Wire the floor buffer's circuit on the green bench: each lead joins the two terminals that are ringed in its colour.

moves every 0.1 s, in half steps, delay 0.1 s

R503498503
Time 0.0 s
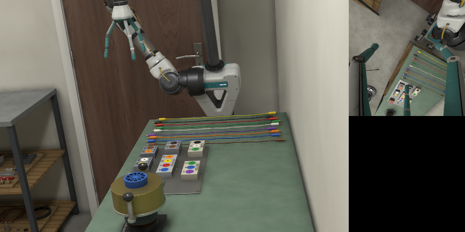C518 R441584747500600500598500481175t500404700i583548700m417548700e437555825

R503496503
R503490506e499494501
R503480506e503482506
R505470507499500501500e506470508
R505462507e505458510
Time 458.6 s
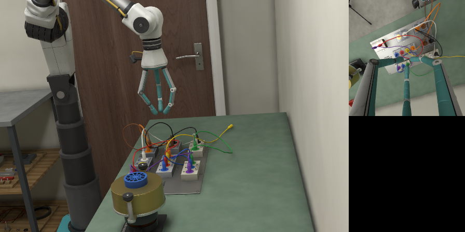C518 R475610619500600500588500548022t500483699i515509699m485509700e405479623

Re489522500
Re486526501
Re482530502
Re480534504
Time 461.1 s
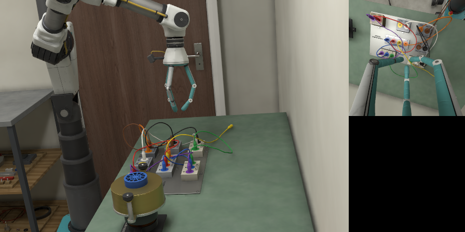C518 R490615636493599485539517591022t500483699i515509699m485509700e416504624

R541518562480418504500e553536508
R538516559480418501500e544528511
R535518557479418497500e536530506
R535518557480416495500e527520506
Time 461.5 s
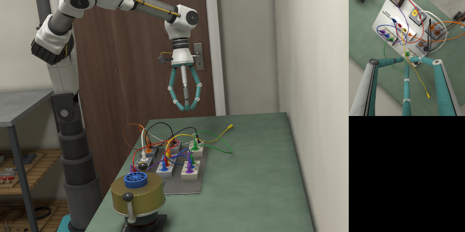C518 R498618645502596472493528596022t500483699i515509699m485509700e426509626

R533518555480416492500e520508511
R532516554481416491500e515492519
R532516551484416488500
R530516550485416486500
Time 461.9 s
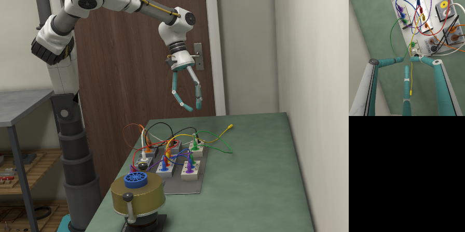C518 R505621654521592466451540577022t500483699i515509699m485509700e430510629

R530518547485418484500
R532518545487418482500
R533518547491418481500
R534518545494416480500
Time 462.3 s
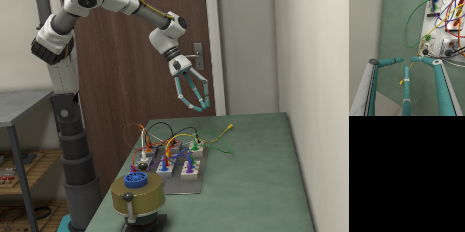C518 R513624662544586474425551543022t500483699i515509699m485509700e430509630

R534522545495416479500
R536524544498416479500
R537530542501418479500
R538536541502420480500e498538473
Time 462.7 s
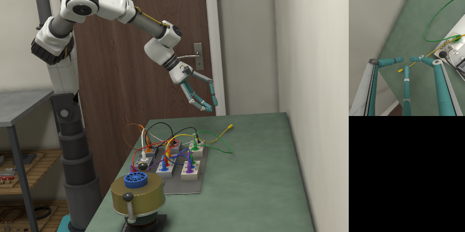C518 R520628671560580498420560503022t500483699i515508699m485509700e427514624

R537544540505422480500e523514508
R538546538505424480500e561478567
R541550535508428480500e587476594
R540556537509430481500e595510585
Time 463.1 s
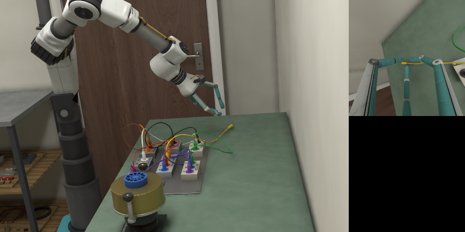C518 R528635679563572528434569471022t500483699i515508699m485509700e430517624

R531562534509436487500e581552550
R522562529509446490500e563580517
R515554522508464494500e543572504
R512542516504480496500e530558500
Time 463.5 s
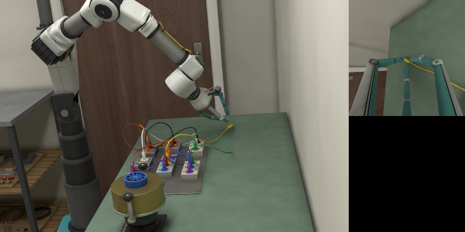C518 R533645686554566553453575454022t500483699i515508699m485509700e444521635

R506524514e518538501
R502510510e510520501
R499500504500500500500e504512498
hold
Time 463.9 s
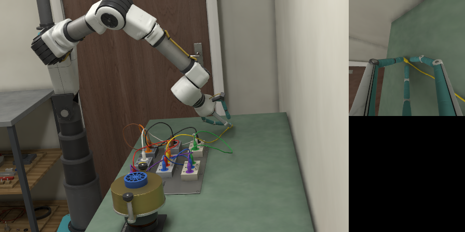C518 R534650687551564557457577452022t500483699i515508699m485509700e448528636

R499498501
hold
hold
hold
R502506518500498500500
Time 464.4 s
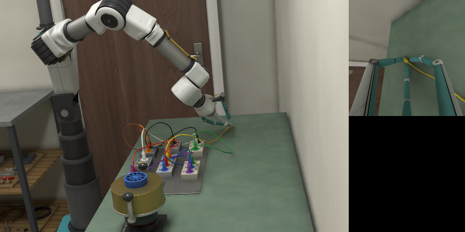C518 R534650687551564557457576452022t500483699i515508699m485509700e448528635

R507516534500496500500
R512528546500494500500
R513534548e527544514
R507534537e525540515
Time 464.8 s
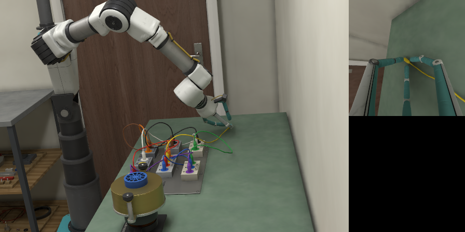C518 R536653692550565558458576451022t500483699i515508699m485509700e450530638

R502530521e519532512
R500518508e515522511
Re507510507
hold
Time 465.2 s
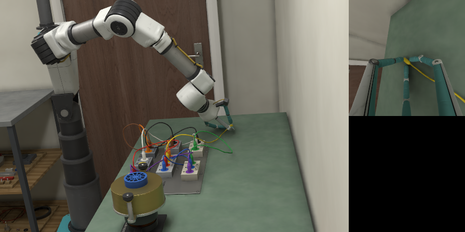C518 R537658696550564558458577451020t500483699i514506699m485506699e454535640

Ri501503501m500503501
Rm500504501
Ri502505501m500505501
Rt500502500i485494495m516494495
Ri484494495
hold
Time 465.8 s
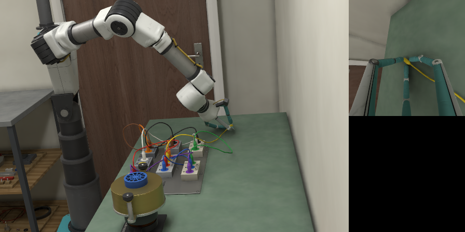C518 R537658696550564558458577451016t500483699i512506698m488506698e454535640

Ri490499497m510499497
Rm511500497
hold
hold
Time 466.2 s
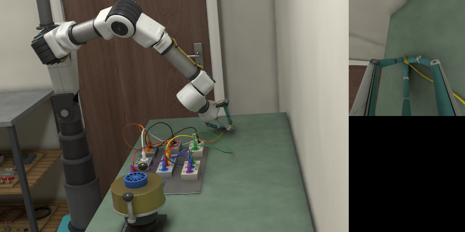C518 R537658696550564558458576451009t500485699i508503697m491502697e454535640

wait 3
R499490501
R499482501
R499472501
R497468503
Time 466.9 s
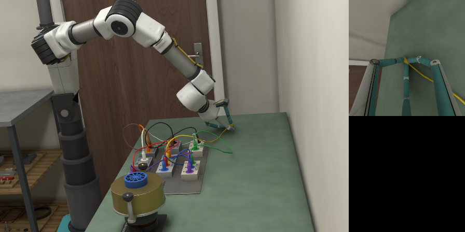C518 R537657696550564558458576451010t500485699i508503697m491503698e454535640

R497468503e493482499
R497472503
hold
R499490501500498500500
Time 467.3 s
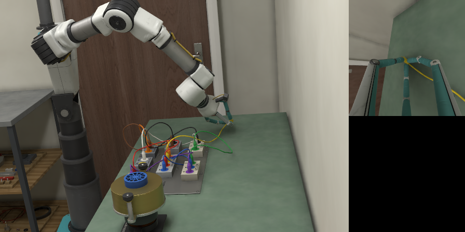C518 R537653696550564558458577451010t500485699i508503697m491503698e452531640

hold
R499496501
hold
hold
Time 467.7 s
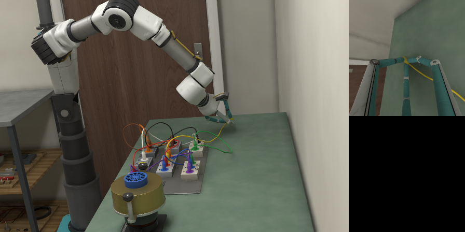C518 R537652696549564559458577451010t500485699i508503697m491503698e452530641

R493476499499504499500e487492485
R490450496499510499500e469470474
R486416495500526500500e446450458
R480398495500544500500e427446444
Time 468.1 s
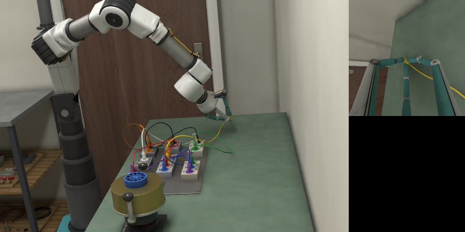C518 R536647695551564557457576452010t500485699i508503697m491503698e450528639

R474390495500560500500e406472413
R467394494500568500500e395522387
R456406486500572503500e403558386
R451416474499574504500e430556419
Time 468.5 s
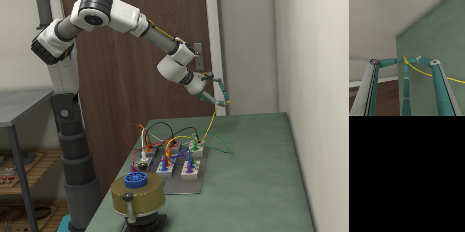C518 R533630693567564537443577469010t500485699i509503697m491503698e436523625

R446428464496576507500e465522465
R445444460496578513500e494486503
R442462457497580519500
R443478456500580524500
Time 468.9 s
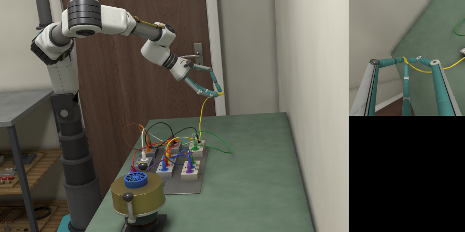C518 R525619685573568505432573497010t500485699i509503697m491503698e427528616

R442488454501580528500
R443492453505580530500
R446494453508578529500
R449494453512578528500
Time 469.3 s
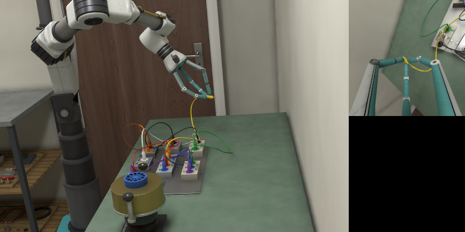C518 R514618675557579477428562531010t500485699i509503697m491503698e432522623

R448494450518578528500e503510497
R448494450522578526500
R448496447526576524500
R450494445528576523500
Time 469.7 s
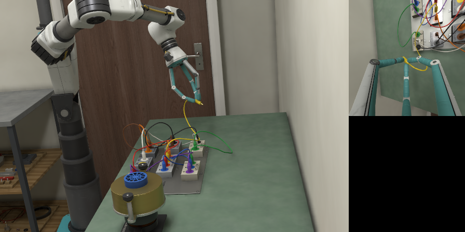C518 R504618665530589466442546567010t500485699i509503697m491503698e433521624

R448494444532574519500
R447494443535574516500
R444496440537574513500e426554429
R441496437539574508500
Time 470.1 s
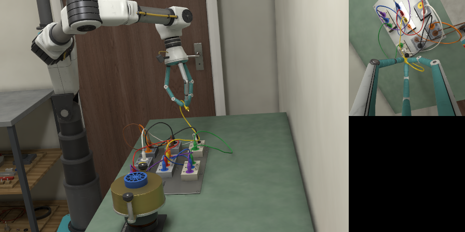C518 R494618656507597476473525593010t500485699i508503697m491503698e427525617

R439496436540572504500
R435496435541570500500
R431498433542568495500
R426498432544566491500
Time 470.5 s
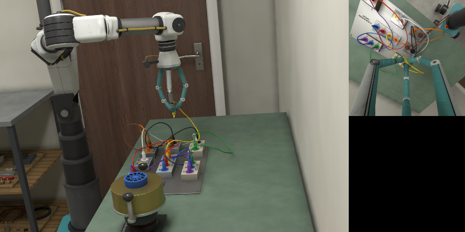C518 R484618646499600499514501599010t500485699i508503697m491503698e410536604

R424500429543564486500
R416500428543562483500
R412500424543554480500e320690500
R405504420543544477500e327682528
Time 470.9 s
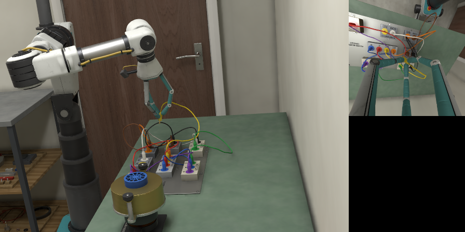C518 R472618635512597523548474584010t500485699i508503697m491503698e383559595

R397512411543528474500e335666552
R394526408540514471500e353648568
R413562423537506472500
R440598447532502475500
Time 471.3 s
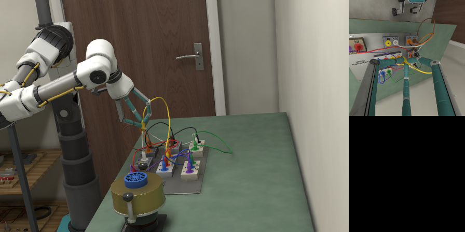C518 R457620622531585543554447566010t500485699i508503697m491503698e355589602

R471614473523502483500
R490608491512500490500
R503584500
R507558504
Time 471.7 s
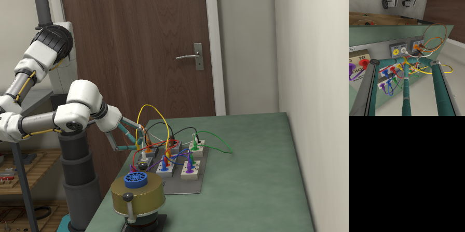C518 R452637617540575553548434557010t500485699i508503697m491503698e343604612

R507532504
hold
hold
R499498501
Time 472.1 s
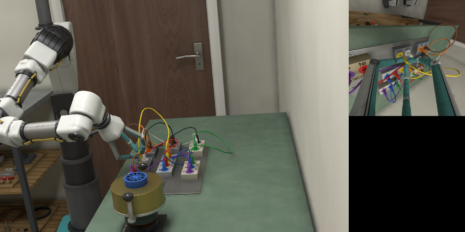C518 R453643617540575553548434558010t500485699i508503697m491503698e343606613

hold
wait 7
R499504501503500497500
R500510500503500494500
R500512500
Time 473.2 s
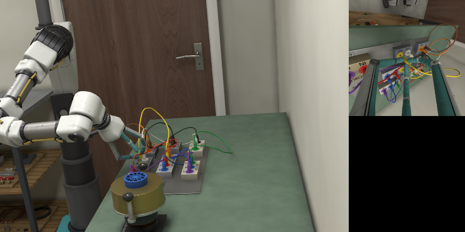C518 R453644617540574554547433557010t500485699i508503697m491503698e343606613

R501508501
R502506504
R503504506
R502506504
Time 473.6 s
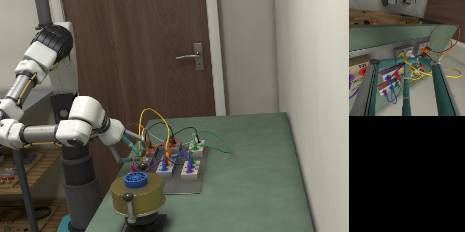C518 R454645617542573554546432557010t500485699i508503697m491503698e343608614

R500506503
R499506501
R497504500
R499504501
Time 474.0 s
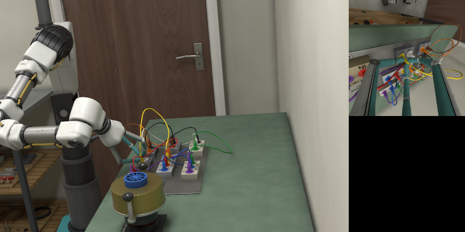C518 R454646618542573554546432557010t500485699i509504697m491504698e343608615

R499502501
hold
hold
R502500504
R503500506
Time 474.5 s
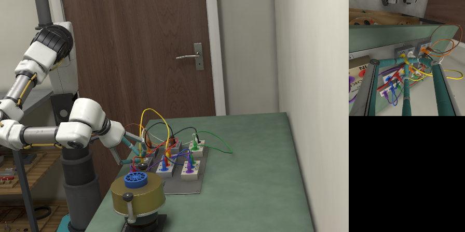C518 R454647617542573554546432557010t500485699i509504697m492504698e343608615

R504498501500490500500
R506498497500480500500
R504500493500472500500
R501500493500472500500
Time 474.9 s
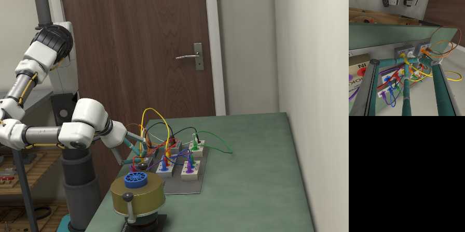C518 R454647617538573557542432560010t500485699i509504697m492504698e345607613

R496500499500488500500
R490500505499510501500
R488500513500532500500
R489500515500546500500
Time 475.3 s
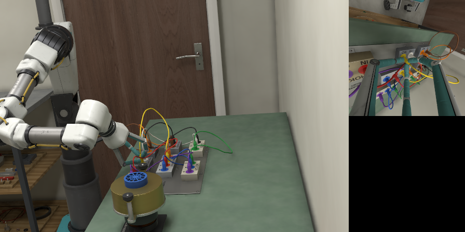C518 R454647617535573559539432561010t500485699i509505697m492504698e348605611

R492500514500548500500
R496500510500542500500
R500502503500516500500
R504504496500486500500
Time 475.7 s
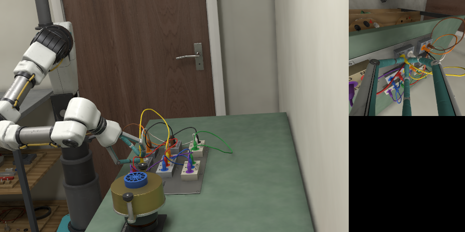C518 R453647618549573548553432550010t500485699i509504697m492504698e338610618

R507504493500462500500
R507504493499456501500
R503504497499474501500
R499502501499498501500
